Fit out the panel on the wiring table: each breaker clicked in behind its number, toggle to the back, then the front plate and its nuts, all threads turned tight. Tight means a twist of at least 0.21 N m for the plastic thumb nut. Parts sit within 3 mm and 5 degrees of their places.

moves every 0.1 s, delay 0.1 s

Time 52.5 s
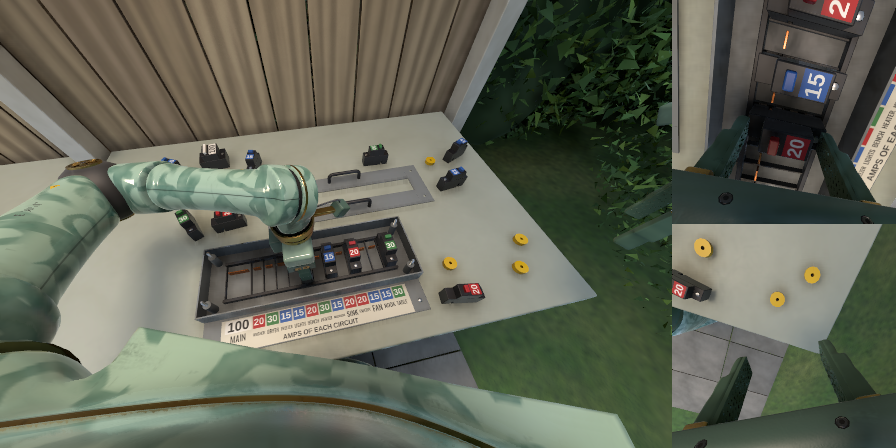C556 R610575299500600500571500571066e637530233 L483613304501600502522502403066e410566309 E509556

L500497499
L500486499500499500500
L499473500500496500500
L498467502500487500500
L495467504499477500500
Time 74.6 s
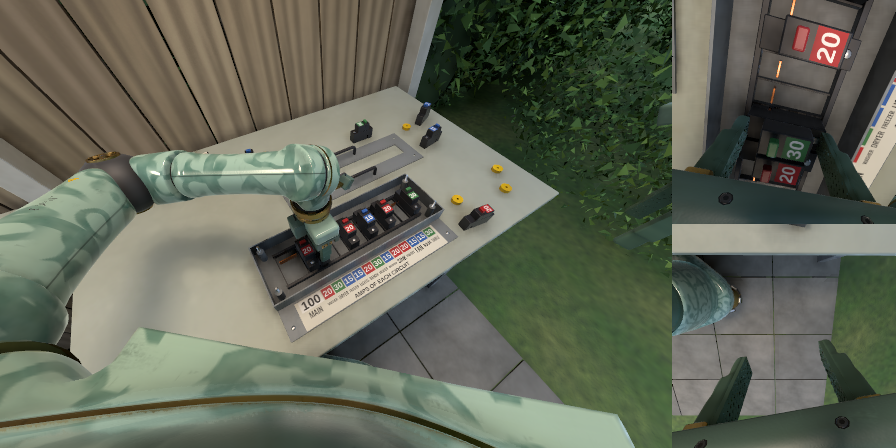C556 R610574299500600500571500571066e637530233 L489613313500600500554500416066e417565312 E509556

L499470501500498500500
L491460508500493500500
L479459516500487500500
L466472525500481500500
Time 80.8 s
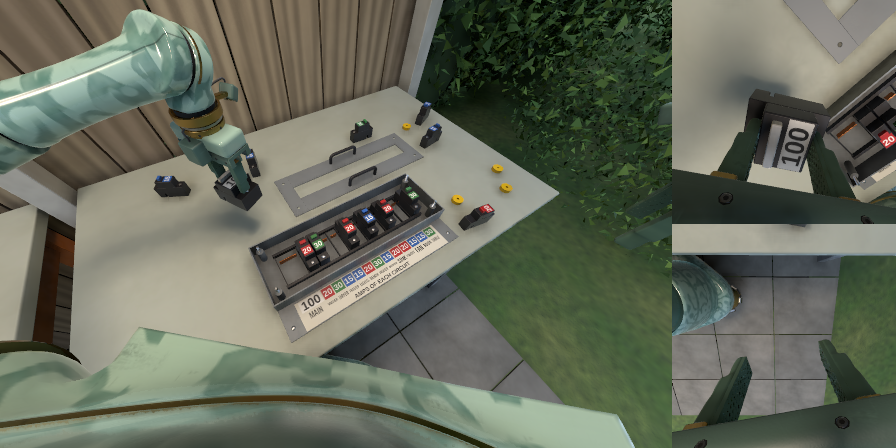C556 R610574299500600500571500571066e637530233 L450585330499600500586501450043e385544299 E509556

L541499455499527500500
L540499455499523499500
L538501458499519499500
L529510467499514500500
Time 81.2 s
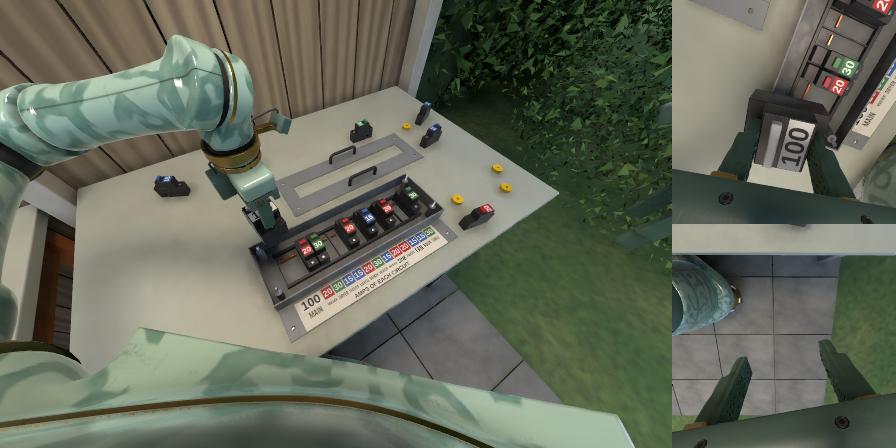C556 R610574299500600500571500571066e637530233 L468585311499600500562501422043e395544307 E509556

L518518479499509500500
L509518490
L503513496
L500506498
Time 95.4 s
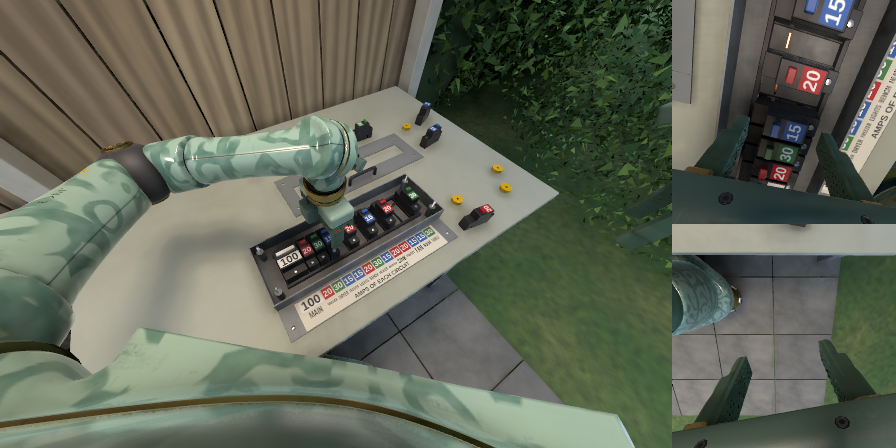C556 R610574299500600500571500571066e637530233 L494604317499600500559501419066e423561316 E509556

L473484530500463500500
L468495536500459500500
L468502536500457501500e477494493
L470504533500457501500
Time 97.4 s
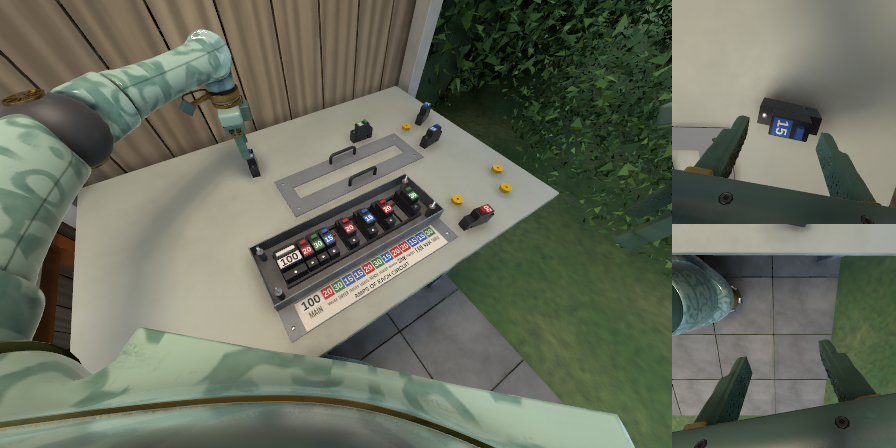C556 R610574299500600500571500571066e637530233 L435604385500600499465501594066e412545316 E509556

hold
L501500499
hold
L501502500
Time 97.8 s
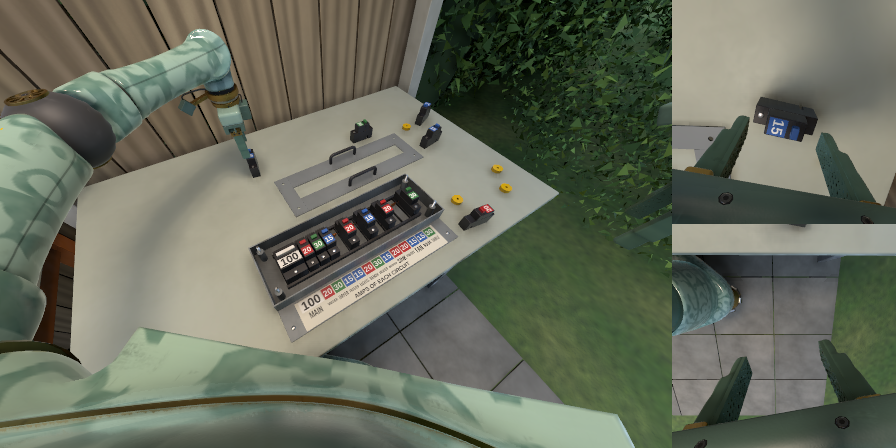C556 R610574299500600500571500571066e637530233 L435603385500600500464500593066e412545316 E509556

L503512502
L504521504499501501500
L502524503
L501520500
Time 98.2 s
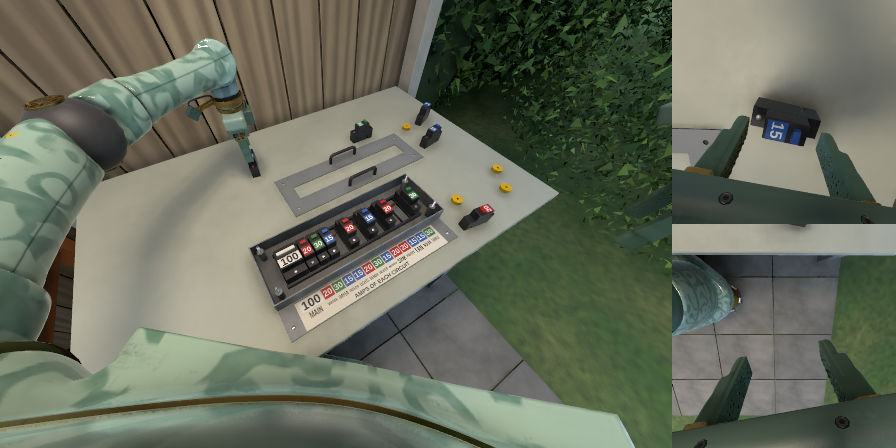C556 R610574299500600500571500571066e637530233 L436609386500600499465500594066e416548317 E509556

L499510499501500500500
hold
hold
L500500500500500500465
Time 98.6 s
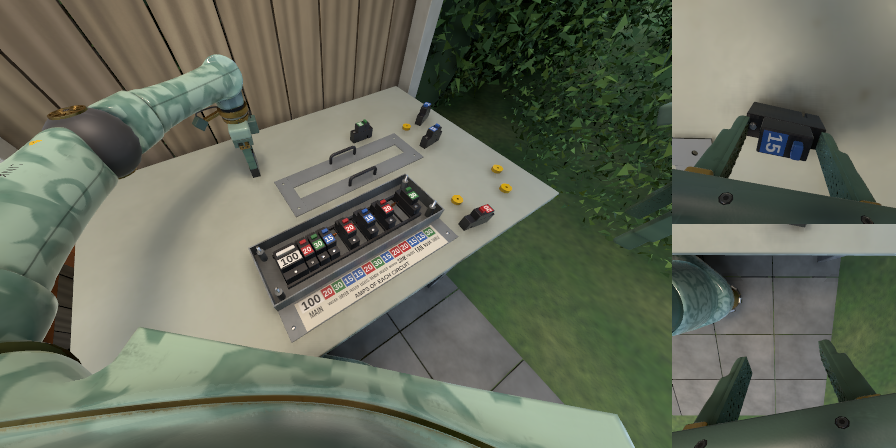C556 R610574299500600500571500571066e637530233 L436614386500600500465500594066e418551317 E509556

hold
hold
hold
hold
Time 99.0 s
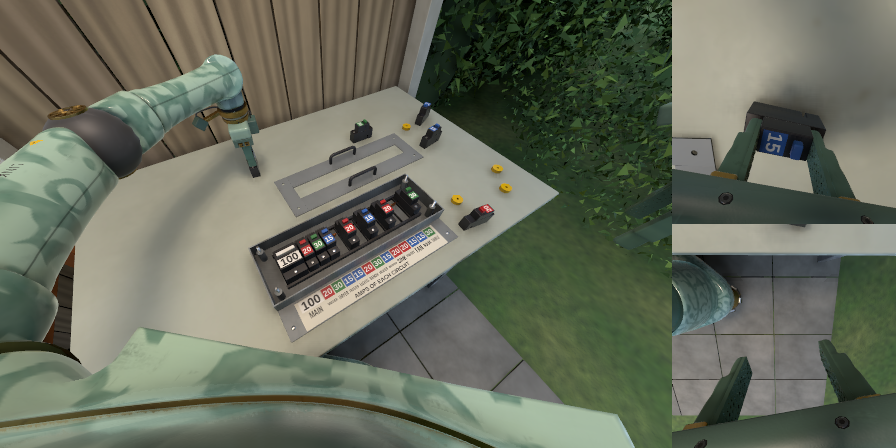C556 R610574299500600500571500571066e637530233 L436614386500600500465500594043e418551317 E509556

hold
L500484499
L500468500
L501453500
L503446497
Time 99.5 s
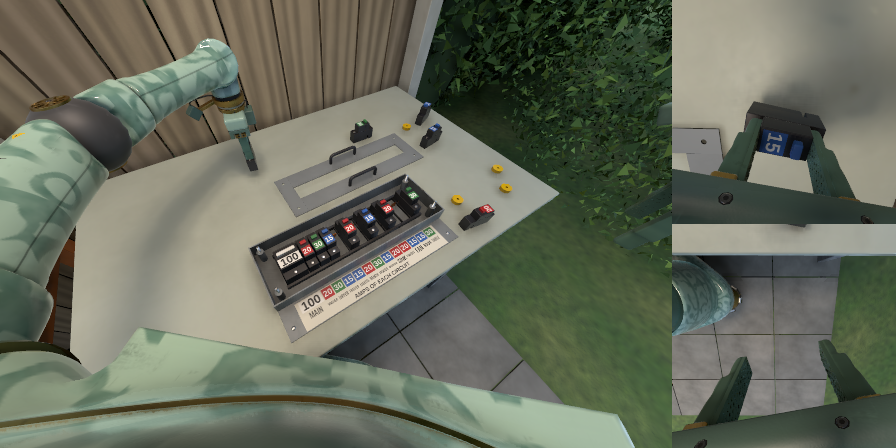C556 R610574299500600500571500571066e637530233 L436605386500600500465500594043e416548317 E509556

L513451487500499500500e487474497
L524463475500497500500e482478494
L534479464499496500500e482486492
L539493458499497500500e487492494
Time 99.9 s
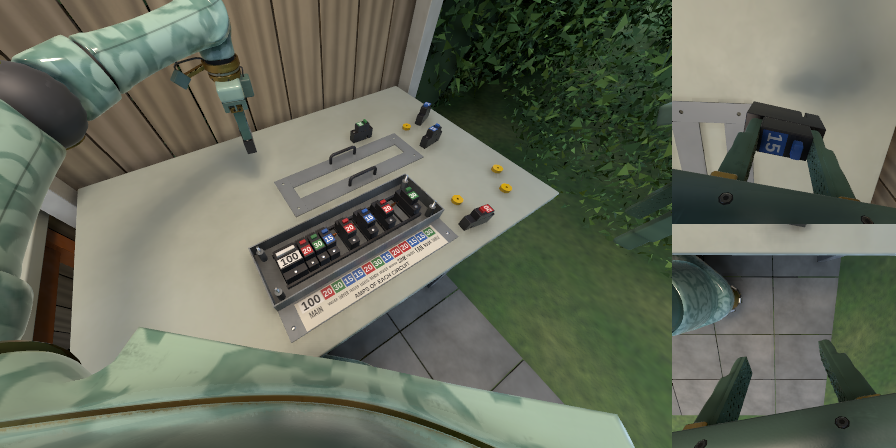C556 R610574299500600500571500571066e637530233 L444586379499600501463499593043e410537315 E509556

L542499456499497500500
L543500455499496499500
L543500455499495499500
L542499455499495500500
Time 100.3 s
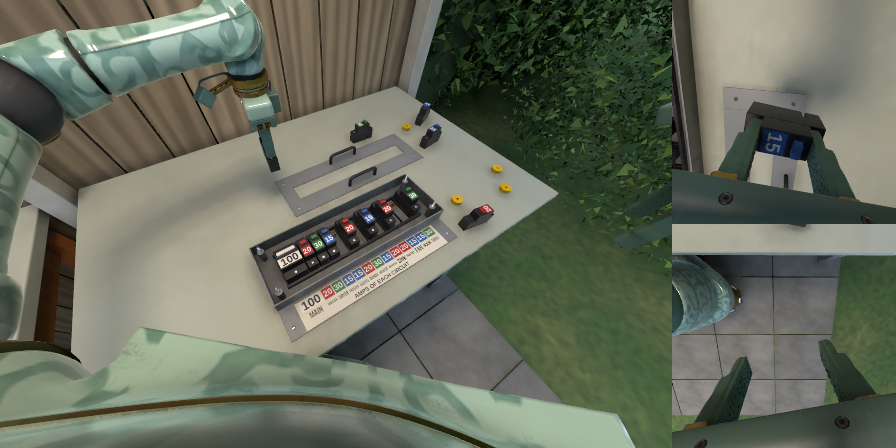C556 R610575299500600500571500571066e637530233 L462586360499600501457499590043e406534313 E509556

L543499455499496500500
L543499455499496500500
L543499455499496499500
L542500456499496499500
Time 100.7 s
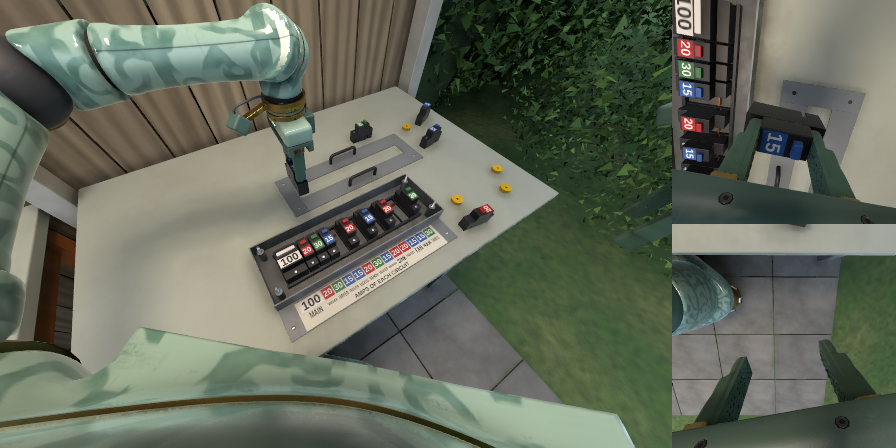C556 R610575299500600500571500571066e637530233 L480586341499600500451499587043e412531315 E509556

L542500456499497500500
L540501458499497500500
L530509469
L518519480
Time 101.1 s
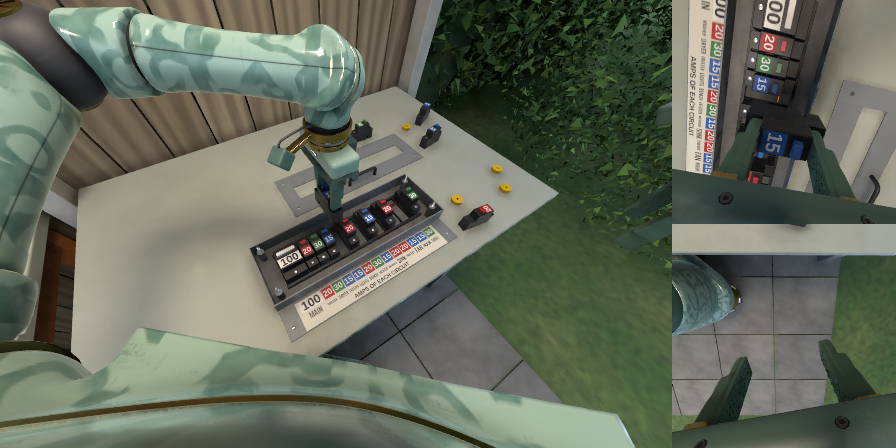C556 R610575299500600500571500571066e637530233 L498587324499600499447500585043e424526319 E509556

L508520490
L502514496
L500506499
hold
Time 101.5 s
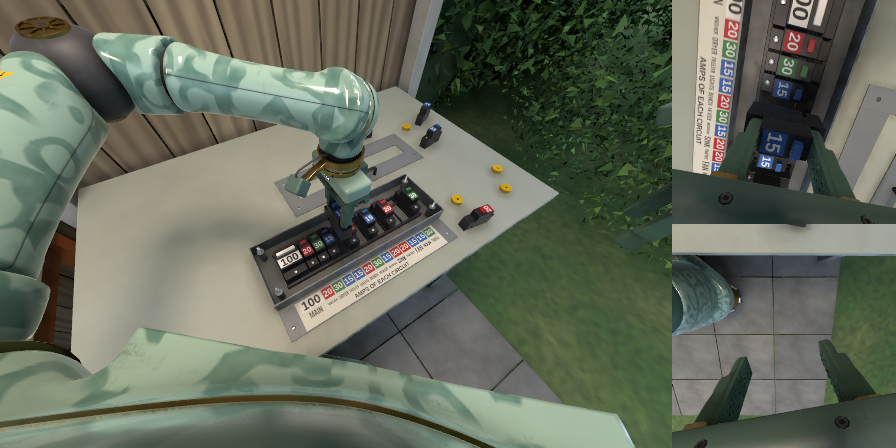C556 R610575299500600500571500571066e637530233 L501595320499600499447501585043e429530320 E509556

hold
hold
L499510499501499500500
L499521499501499499500
L500525499501500499500
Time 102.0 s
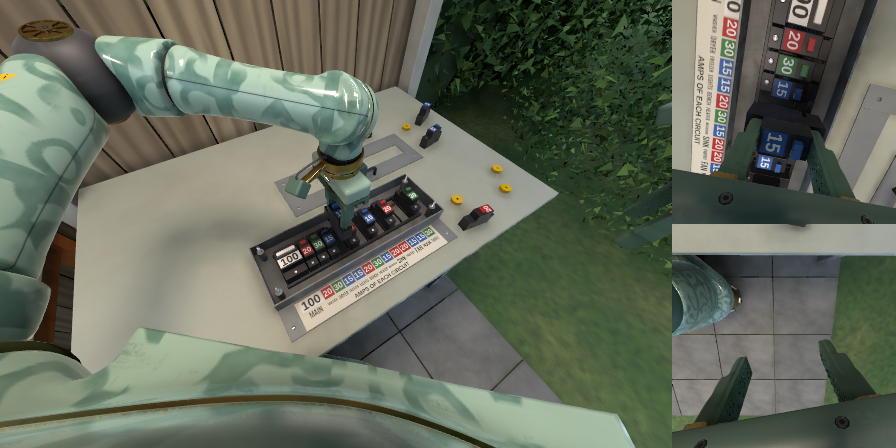C556 R610575299500600500571500571066e637530233 L501596320499600499447500585043e429532320 E509556

L499525500
L500522500
L500517500
L500513499
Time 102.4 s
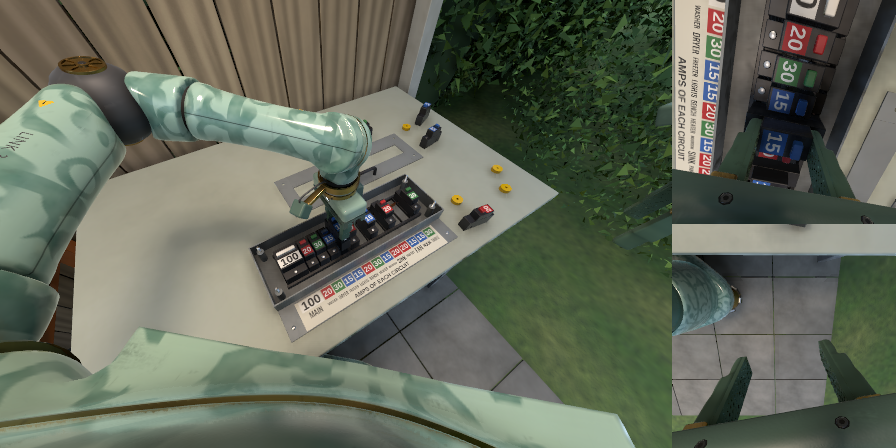C556 R610575299500600500571500571066e637530233 L501607320500600500447500585043e429539320 E509556

L499511499
L499512499
L500512500
L500509500
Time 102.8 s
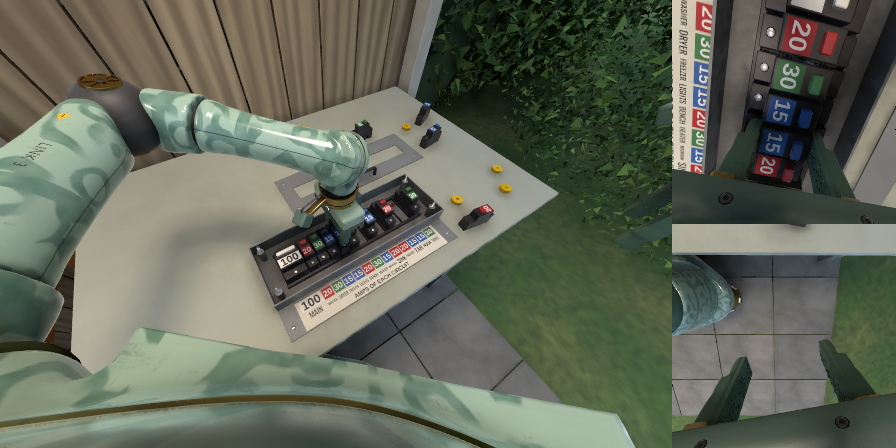C556 R610575299500600500571500571066e637530233 L501613320500600500447500585043e430544320 E509556

L500510500
L500511500
L500510500
L500505500
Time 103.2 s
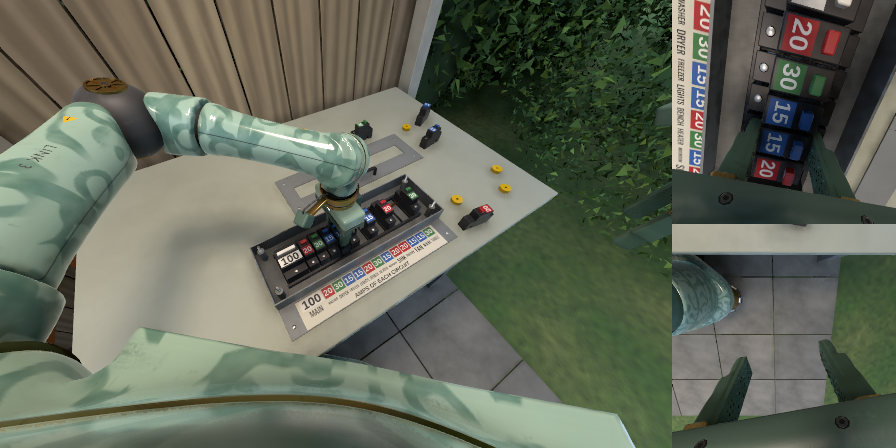C556 R610575299500600500571500571066e637530233 L501614321500600500447500585043e430544321 E509556

L500499500
L500498500
hold
hold
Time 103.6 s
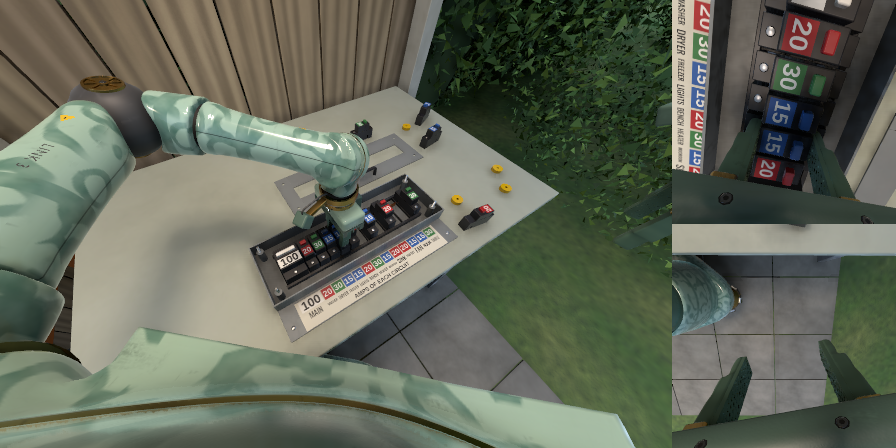C556 R610575299500600500571500571066e637530233 L501614320500600500447500585043e430544320 E509556

hold
L500498500500500500523
hold
hold
hold
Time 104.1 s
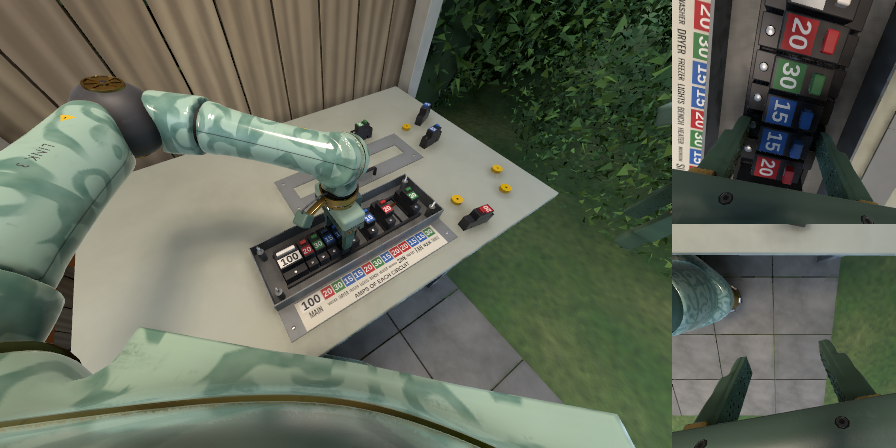C556 R610575299500600500571500571066e637530233 L501613320500600500447500585066e430543320 E509556

R499501501 L499497499
R494508511500502500500 L500484499
R488516522500505500500 L499469500500499500500
R482523532500509500500 L492456502500495500500e490472499
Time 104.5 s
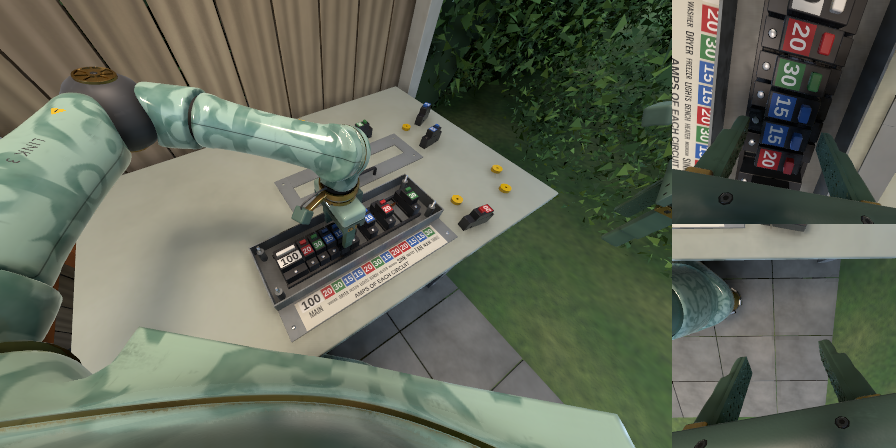C556 R609577303500600500572500569066e637530235 L501608320500600500447500585066e429541320 E509556

R478529540501512500500 L483450502500492500500
R476531543501514500500 L468456503500489500500
R476531543501514500500 L455466504500487500500
R476531542501514500500 L445477505499486501500
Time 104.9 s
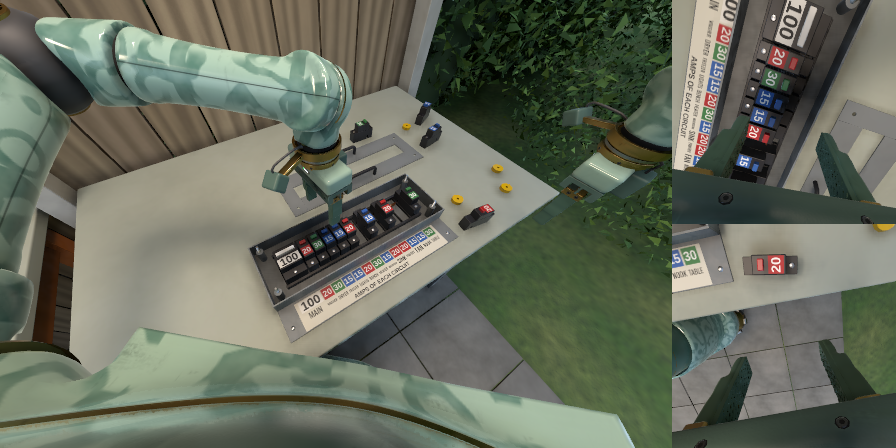C556 R599590319500600499584500555066e632529252 L491589321501600501436500577066e420527318 E509556

R478529541501512500500 L440486505499485501500
R482524533501509500500 L439490506500484501500
R487516523502505500500 L440491506500483501500
R493508513502502500500 L440490505499483501500
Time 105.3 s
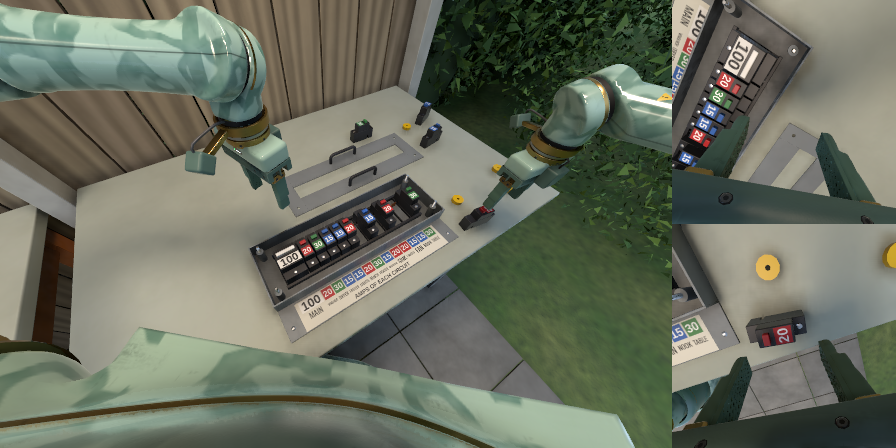C557 R590602335500600499591500541066e623534270 L465582324501600501420500560066e398523306 E509556

L439490504499483501500
L439490505500484501500
L439490506500485501500
L440491506499486501500
